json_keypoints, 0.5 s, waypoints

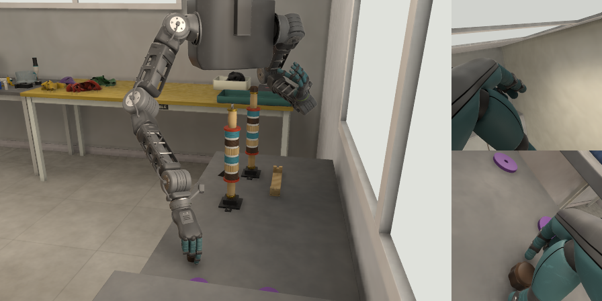R 586 -347 18, 0 0 -100, 100 5 0, 31, tips 15 15 124, 15 78 125, 7 44 74, -10 40 67. L 204 150 492, -18 -76 63, -96 -2 -29, 96, tips 15 12 123, 21 -106 124, 4 -106 125, -13 -107 122. Base. Camera 1513 -599 695, -88 33 -34, 35 94 1
{"right": {"points": [585.8, -346.3, 138.1, 560.6, -348.2, 18.1, 611.6, -345.6, 18.2], "thumb": [15.0, 14.9, 124.4], "index": [15.2, 78.0, 125.5], "middle": [6.5, 44.0, 74.0], "ring": [-10.1, 40.0, 66.6]}, "left": {"points": [225.7, 240.9, 416.5, 148.6, 149.1, 474.8, 259.5, 151.0, 509.0], "thumb": [15.0, 12.0, 123.1], "index": [21.1, -105.7, 124.2], "middle": [4.0, -106.2, 125.3], "ring": [-12.5, -106.9, 121.5]}, "base": [0.0, 0.0, 0.000]}

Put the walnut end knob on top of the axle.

{"right": {"points": [585.9, -346.5, 138.3, 567.0, -348.1, 18.2, 605.2, -346.2, 18.3], "thumb": [15.1, 24.0, 124.5], "index": [15.2, 68.9, 125.5], "middle": [6.5, 44.1, 74.0], "ring": [-10.1, 40.0, 66.8]}, "base": [0.1, 0.0, 0.000]}
